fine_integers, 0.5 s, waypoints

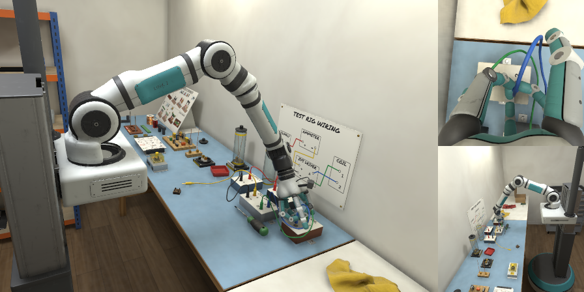R 674 -182 65, 10 -53 -84, -62 63 -47, 2, tips 0 -1 131, 89 -29 145, 15 9 127, -7 5 131, -89 -29 145. Base. Camera -39 -802 665, 47 80 -36, 87 -48 7
67442,-18249,6514,9958,-27505,8520,221,0,-127,13107,8857,-2882,14483,1473,924,12739,-680,535,13105,-8900,-2915,14478,0,0,0

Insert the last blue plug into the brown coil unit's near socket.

67205,-18554,6072,9902,-27479,8556,635,0,1827,10795,8864,-2896,14475,74,25,11690,782,-1122,11184,-8973,-2928,14475,-6,0,0
